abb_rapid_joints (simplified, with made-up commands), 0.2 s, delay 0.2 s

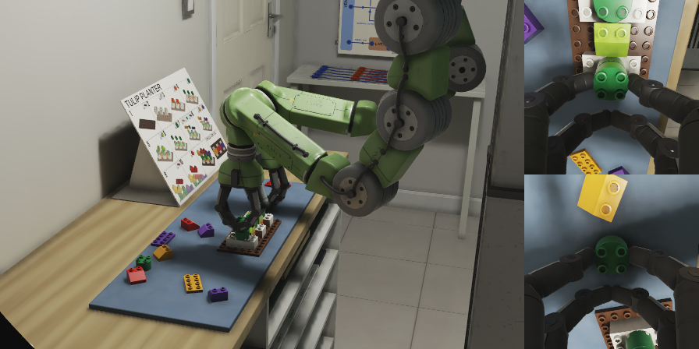R joints -4 -25 60 63 138 121 -27, 445 -172 39, 0 0 -100, -98 18 0, 25, tips 18 -20 146, 18 21 147, -18 5 141, -18 -5 141. L joints -21 -3 20 97 116 152 138, 430 65 79, 1 0 -100, -100 0 -1, 24, tips 18 19 146, 18 -21 147, -18 -5 141, -18 5 141. Torso joints 727. Base. Camera -14 1462 724, 26 -90 -34, -96 -28 1
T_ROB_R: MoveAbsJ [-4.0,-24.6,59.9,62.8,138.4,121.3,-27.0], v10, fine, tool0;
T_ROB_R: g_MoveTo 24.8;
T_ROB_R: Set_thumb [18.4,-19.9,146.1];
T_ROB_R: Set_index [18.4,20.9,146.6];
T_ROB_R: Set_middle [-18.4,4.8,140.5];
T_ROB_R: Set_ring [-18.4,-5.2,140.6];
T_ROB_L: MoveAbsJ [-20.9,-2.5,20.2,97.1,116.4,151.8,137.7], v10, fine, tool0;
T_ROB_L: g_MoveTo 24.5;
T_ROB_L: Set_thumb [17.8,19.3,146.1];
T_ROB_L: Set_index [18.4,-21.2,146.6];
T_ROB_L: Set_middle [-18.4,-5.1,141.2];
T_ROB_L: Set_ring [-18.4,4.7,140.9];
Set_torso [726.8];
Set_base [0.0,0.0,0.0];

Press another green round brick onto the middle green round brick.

T_ROB_R: MoveAbsJ [-3.9,-25.7,64.0,63.1,135.3,126.4,-30.2], v100, fine, tool0;
T_ROB_R: g_MoveTo 9.6;
T_ROB_R: Set_thumb [18.4,10.7,130.3];
T_ROB_R: Set_index [18.4,-23.0,120.7];
T_ROB_R: Set_middle [-18.4,-20.2,125.5];
T_ROB_R: Set_ring [-18.4,19.4,125.1];
T_ROB_L: MoveAbsJ [-20.9,-1.9,17.9,97.3,118.8,148.8,140.1], v50, fine, tool0;
T_ROB_L: g_MoveTo 9.6;
T_ROB_L: Set_thumb [18.0,-10.7,131.2];
T_ROB_L: Set_index [19.4,22.8,120.6];
T_ROB_L: Set_middle [-18.4,20.6,124.9];
T_ROB_L: Set_ring [-18.4,-19.3,124.8];
Set_base [0.0,0.1,0.0];
